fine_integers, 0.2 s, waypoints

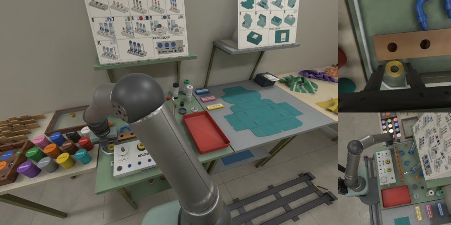R 446 316 12, 0 0 -100, 0 -100 0, 46. Base. Camera 12 127 603, 70 -20 -69, -28 -96 0
44563,31626,1226,-31392,23,23,4600,0,0,0

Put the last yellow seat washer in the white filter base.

44567,31623,1260,-31391,19,25,3500,1,-8,1
